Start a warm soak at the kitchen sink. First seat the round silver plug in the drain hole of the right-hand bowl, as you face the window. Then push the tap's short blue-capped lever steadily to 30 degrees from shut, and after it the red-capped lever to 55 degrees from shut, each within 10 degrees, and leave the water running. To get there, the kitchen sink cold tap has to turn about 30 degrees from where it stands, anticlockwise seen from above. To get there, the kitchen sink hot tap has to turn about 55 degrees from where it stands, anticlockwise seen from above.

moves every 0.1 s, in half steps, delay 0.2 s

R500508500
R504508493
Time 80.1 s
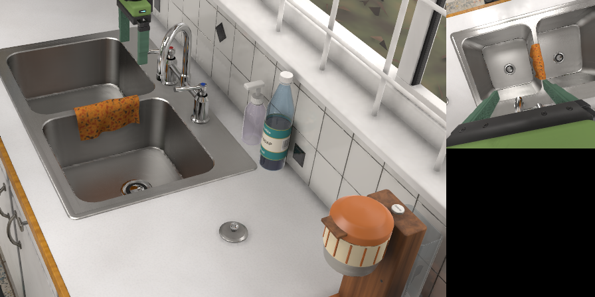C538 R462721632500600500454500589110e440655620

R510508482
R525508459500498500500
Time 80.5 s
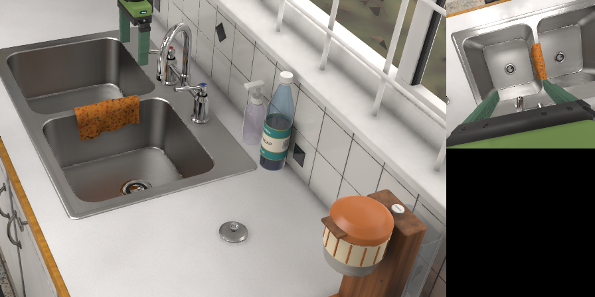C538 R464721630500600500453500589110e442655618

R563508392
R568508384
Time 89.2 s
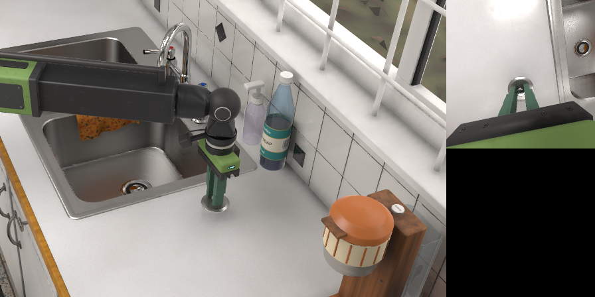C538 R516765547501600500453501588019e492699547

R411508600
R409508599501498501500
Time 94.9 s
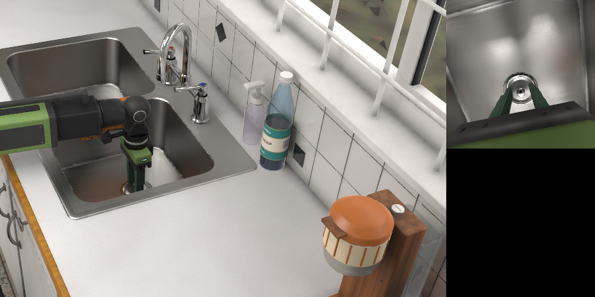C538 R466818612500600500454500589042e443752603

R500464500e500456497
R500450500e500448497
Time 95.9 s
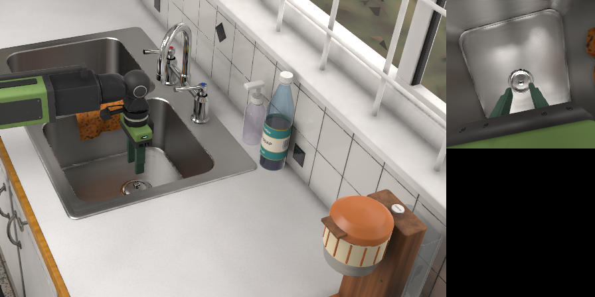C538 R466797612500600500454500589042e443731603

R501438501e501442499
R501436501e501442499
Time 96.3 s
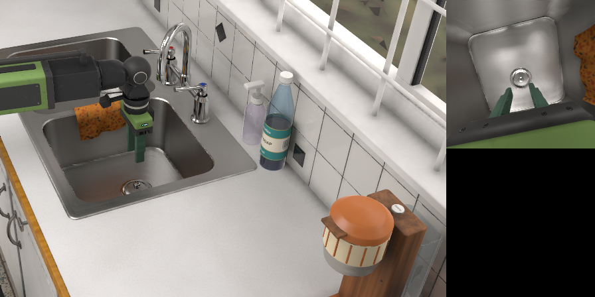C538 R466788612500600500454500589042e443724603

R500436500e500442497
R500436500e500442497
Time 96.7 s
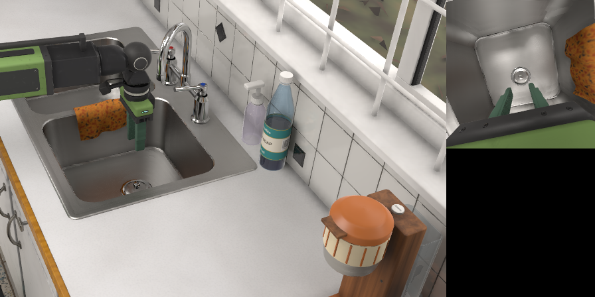C538 R466778612500600500454500589042e443714603

R500454500e500446497
R500468500e500460497
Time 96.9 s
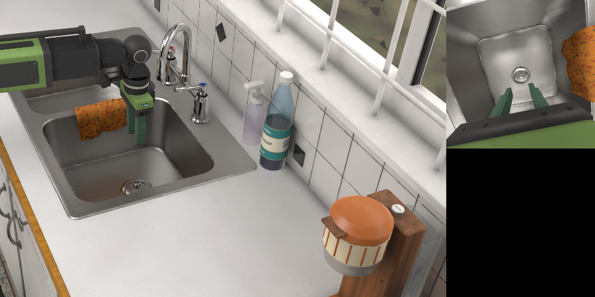C538 R466773612500600500454500589042e443709603

hold
hold
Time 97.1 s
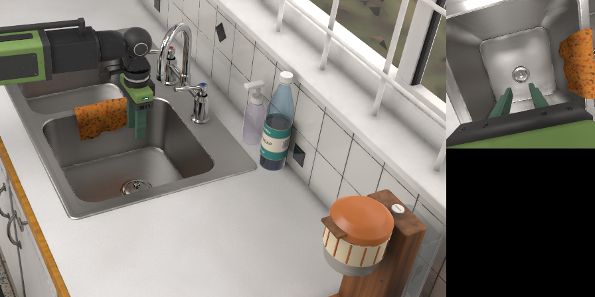C538 R466768612500600500454500589042e443702603

hold
hold
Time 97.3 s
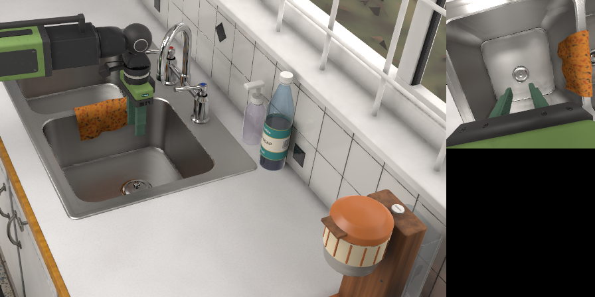C538 R466767612500600500454500589042e443701603

R506508500504500501505
R511508497510502504519
R524506496520504506500
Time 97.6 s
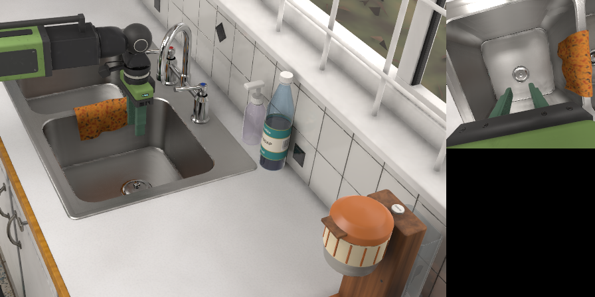C538 R466767612500600500454500589042e443701603

R535502496527506510518
R548496501535506513500
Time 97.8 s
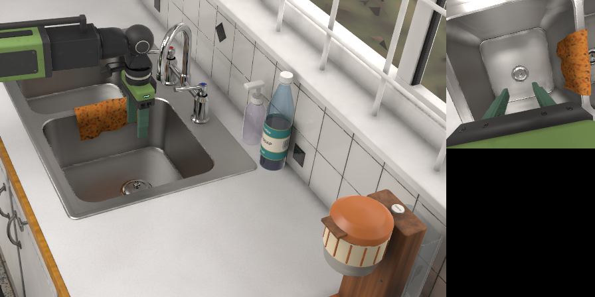C538 R467767611499600503454497589061e444701602

R559490507539508518505
R568482512542510520500
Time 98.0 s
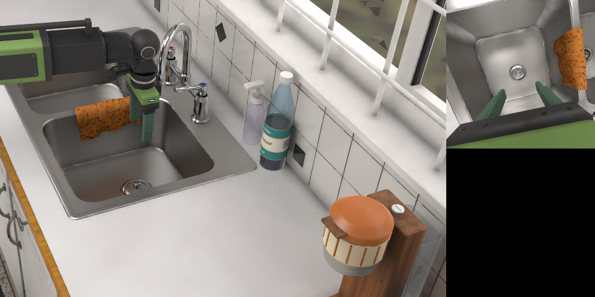C538 R471766611495599513456486589077e451701595

R570474518542510523500
R572468525541510522500
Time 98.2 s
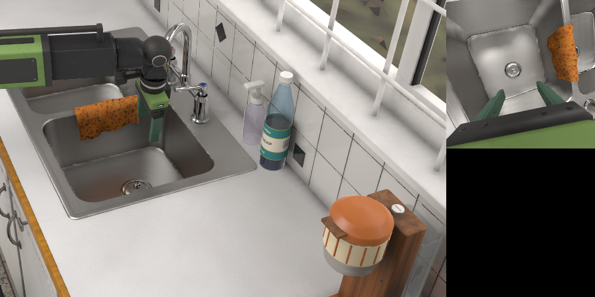C538 R475765612491597522459476588080e455701592

R569466528538510522500
R559468529531510520500
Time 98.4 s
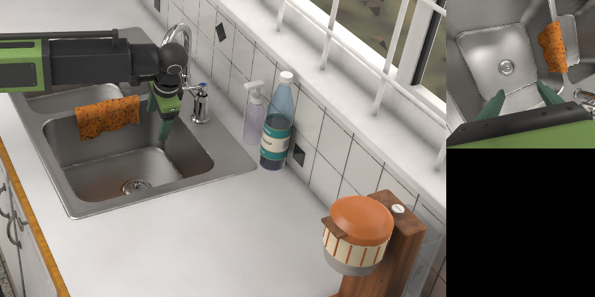C538 R483761614484592537465460585080e469701585

R548472529525508517500
R536476532521506513500
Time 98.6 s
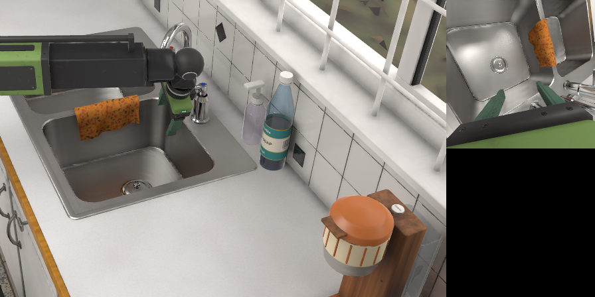C538 R487759616481588544469452582080e473701583

R529480533517504512500
R523484536514504509500
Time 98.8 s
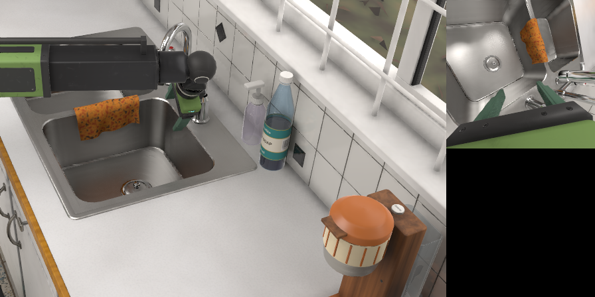C538 R492755619477582552474444578080e482701581

R521488539511502509500
R513494543507502507500
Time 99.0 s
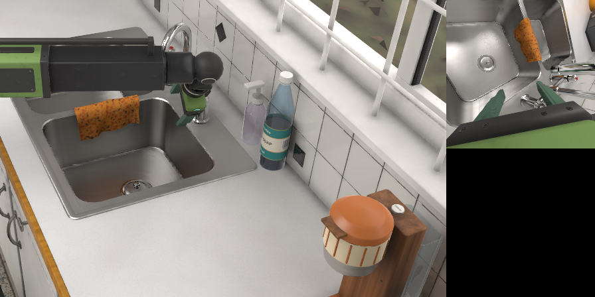C538 R494753622475579555477440576080e486701581

R506500544
R499512542496500501500
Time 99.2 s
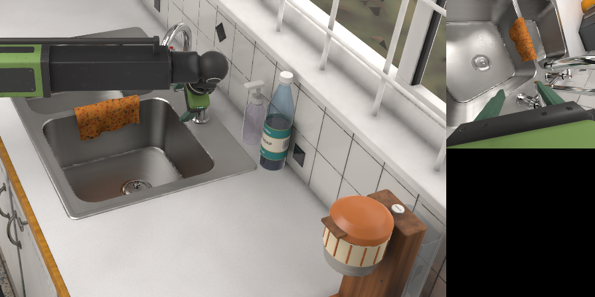C538 R495752625473577557478437575080e488701583

R494522539490500498500
R492534532483500494500
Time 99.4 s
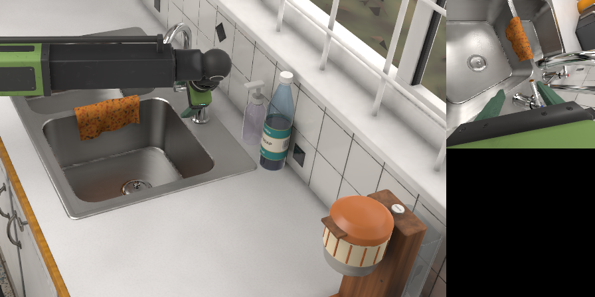C538 R495752628473577558479437575080e489701584

R493540524478500491500
R494538514479500493500
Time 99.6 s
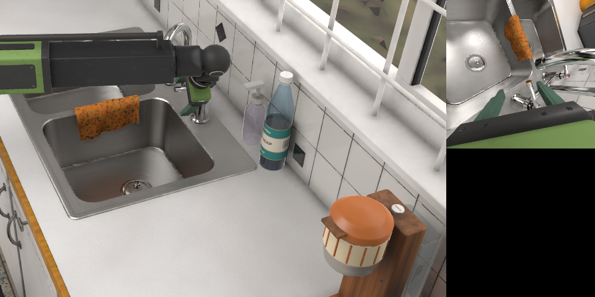C538 R495754632473580554478441577080e488701591

R497532508483500494500
R499522504489500497500
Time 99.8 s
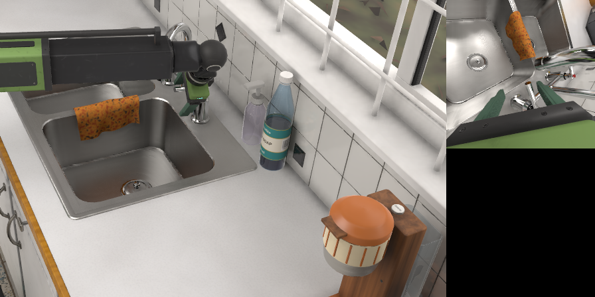C538 R494756633476584548477447581080e486701595

hold
hold
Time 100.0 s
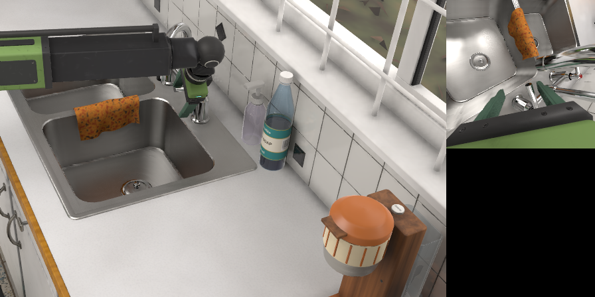C538 R494758634476586546476449583080e485701597

hold
R504506493
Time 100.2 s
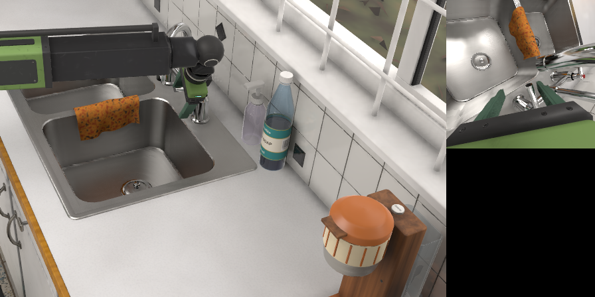C538 R494758634477587544476451584080e485701598

R507506487
R510506479
R509508478
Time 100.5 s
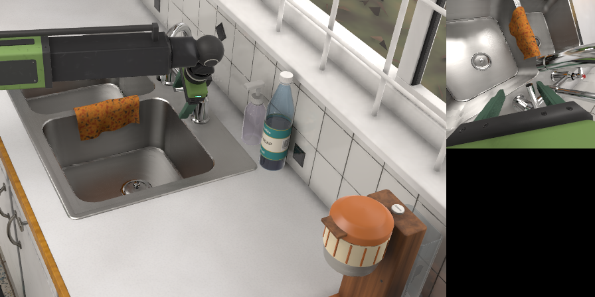C538 R494758634477587544476451584080e486701597

R510508476
R512508475
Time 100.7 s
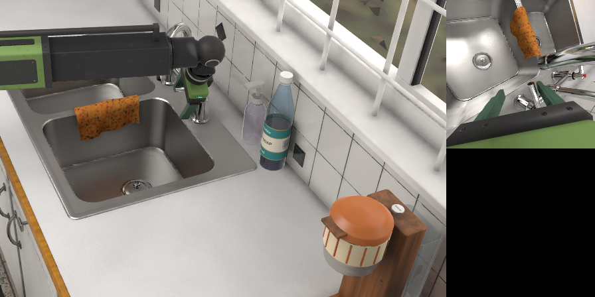C538 R495758632477587544476451584080e486701596

R515508469
R515510469
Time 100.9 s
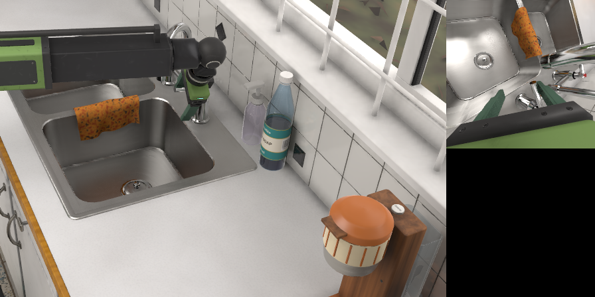C538 R495758631477587544476451584082e487701595

R516510473
R516510476
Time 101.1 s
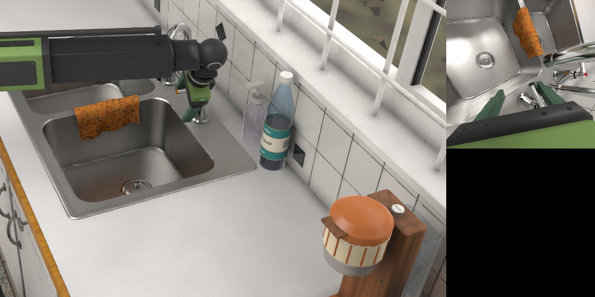C538 R496758629476587544476451584082e487701594

R514510480
hold
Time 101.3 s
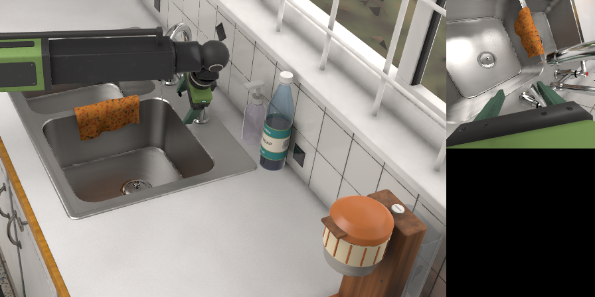C538 R497758627477587544476451583082e488701592

hold
hold
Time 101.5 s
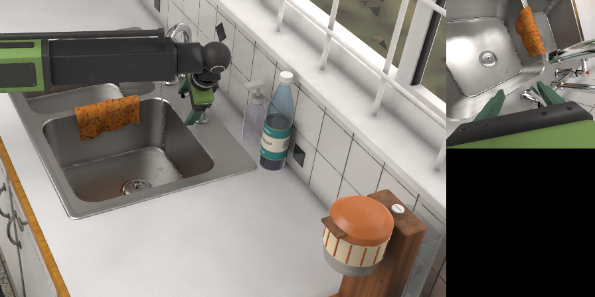C538 R498758626477587544475451583082e489701591

hold
R497510491501500499500
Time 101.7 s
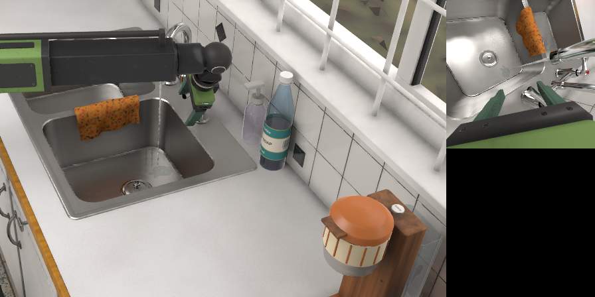C538 R498758626477587544475451583082e490701591

R492510491
R486508486501498496500
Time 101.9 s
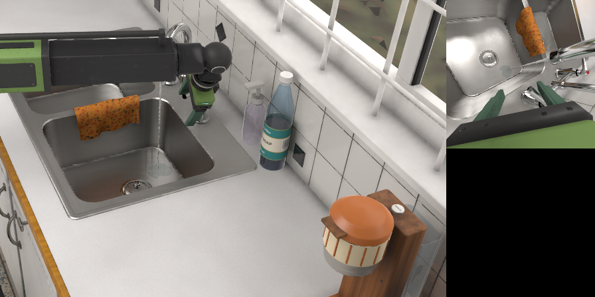C538 R498758626477587544475451583082e490701591

R482508481501498496500
R479506478503496494500
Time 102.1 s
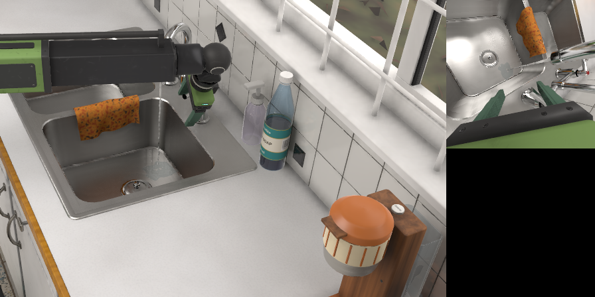C538 R497758625477586545475450583081e488701590

R475506477504494493500
R472506474504494490500
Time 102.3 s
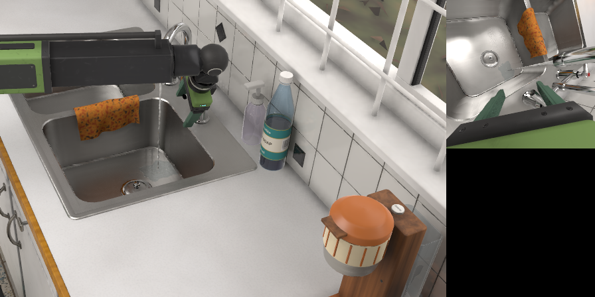C538 R496758624478587545474450583080e487701589

R465508470506492489500
R450510468504492485500
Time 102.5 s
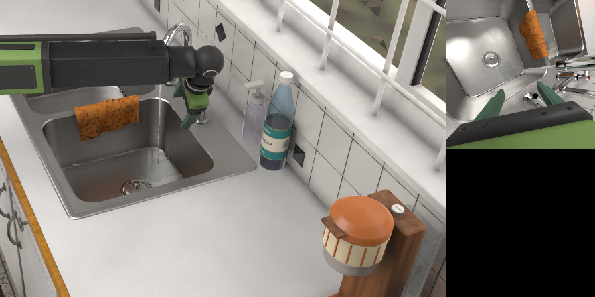C538 R494758622479586546472450582080e484701587

R437512469503490480500
R424516485499492473500
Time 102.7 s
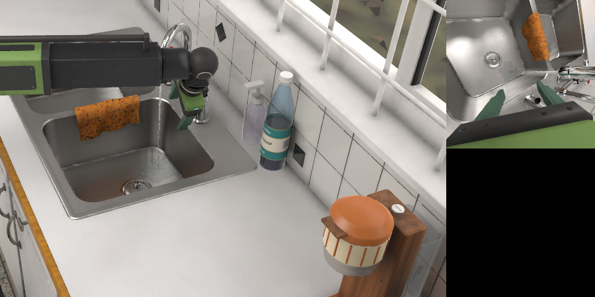C538 R491758619481586547467449580080e477701582

R418518504496492470490
R420520530493496470500
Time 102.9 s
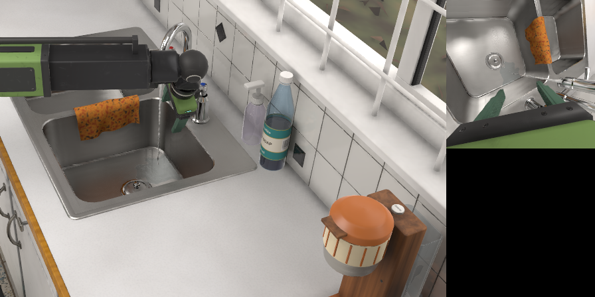C538 R487758617484587547464450579080e473701581

R427520548492498472473
R437518561492500472500
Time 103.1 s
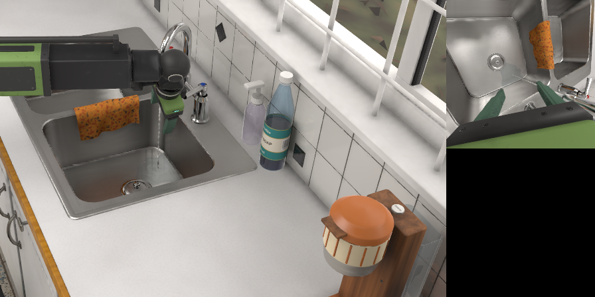C538 R479759617492588546456455578070e456701582

R445516570491500473470
R451512578491502473500
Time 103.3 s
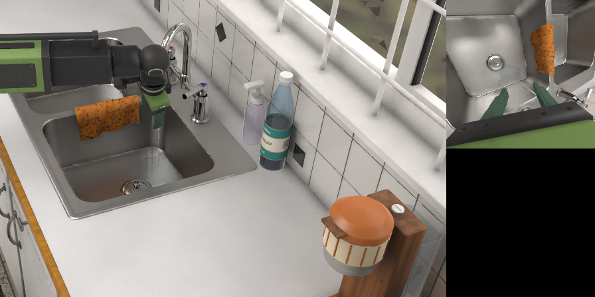C538 R473760621499590544453461579049e446701587

R456510587491502473474
R460508591491502473500
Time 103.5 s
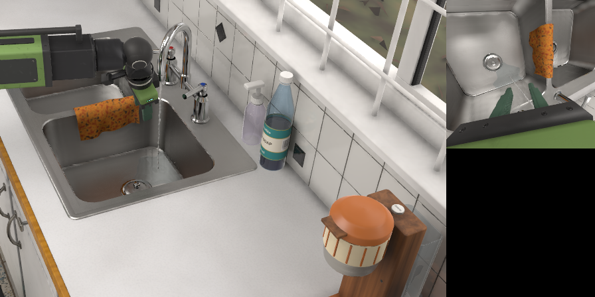C538 R468761627507591541450467580027e438701593

R464506596492502474488
R470504593490502476500
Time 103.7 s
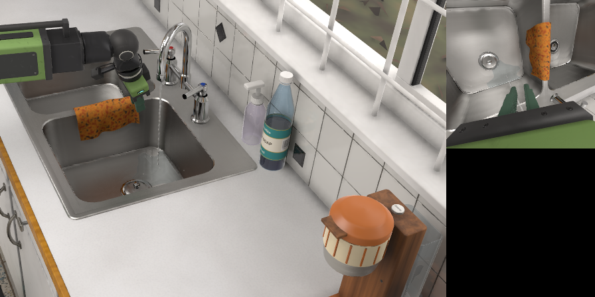C538 R464761634514591539448474581006e430701601

R476502593490502476500
R480498597490500476500
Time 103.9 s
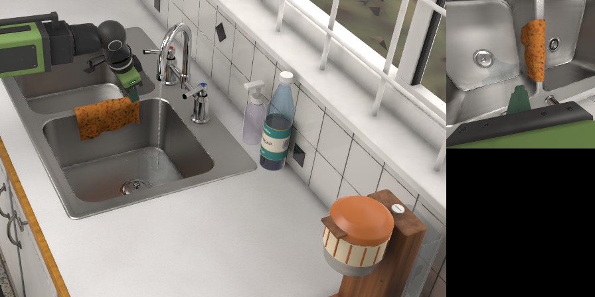C538 R462761640519591536447479582000e426701605

R484496604489500474500
R490492613488498473500
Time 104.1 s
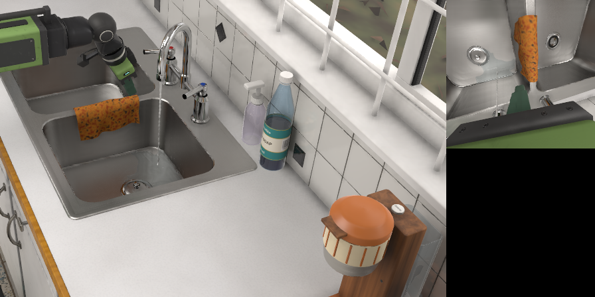C538 R459761649528590533446486583000e418701617

R497490617489498472500
R502490612489498472500
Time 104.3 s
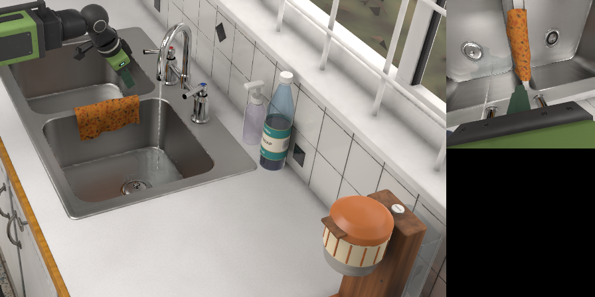C538 R458760658534589530445493583000e414701626

R510488599490498476500
R514490581490498479500
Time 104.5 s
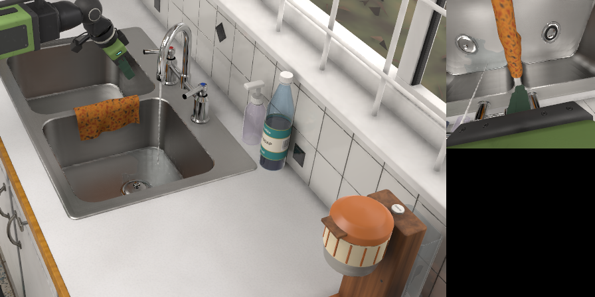C538 R458758668541587527445501583000e410701636

R519492565492500483500
R523494553493500484500
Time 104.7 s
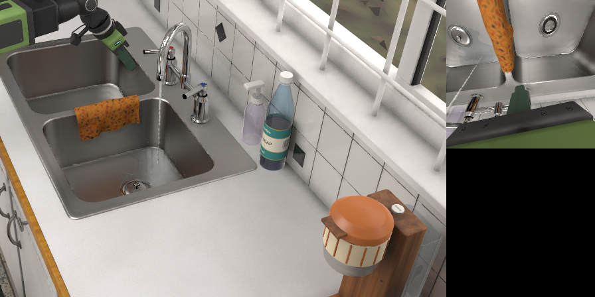C538 R458757676547585524445507583000e409701644

R526496544495500486500
R531496537495498489500
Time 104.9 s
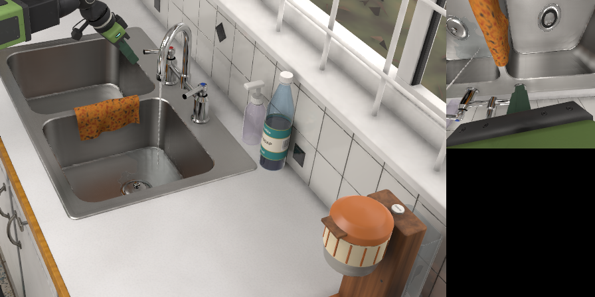C538 R460756682551583522445512583000e409701650

R535496530494498491500
R535498525494498491500
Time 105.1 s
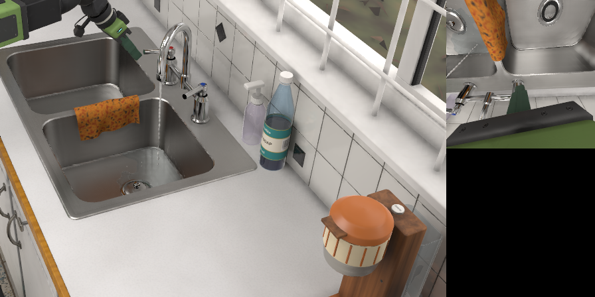C538 R462755685554581521445516582000e409701654

R531500517
R520504512497500494500
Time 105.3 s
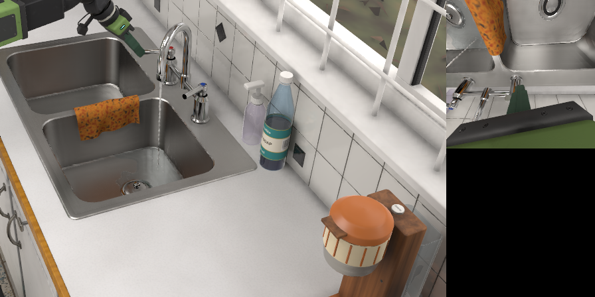C538 R465754688556580520445518582000e411701657

hold
hold
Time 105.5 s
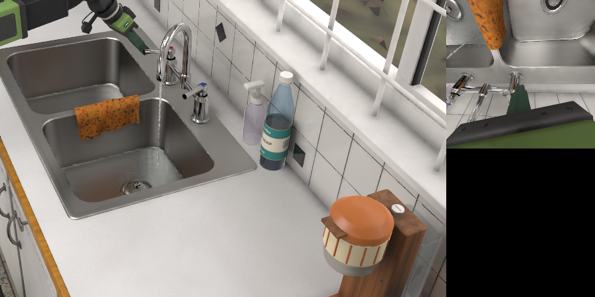C538 R468753689558579519445520581000e413701658

hold
hold
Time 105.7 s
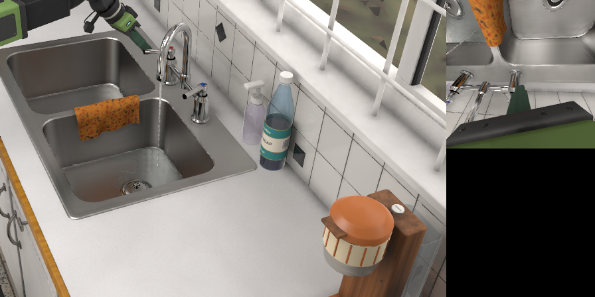C538 R468753690558579518446521581000e413701659

hold
hold
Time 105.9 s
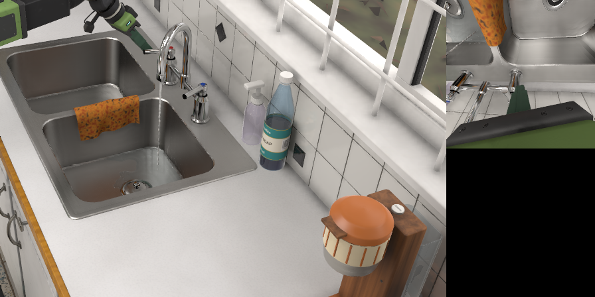C538 R468753690558579518446521581000e413701659

hold
hold
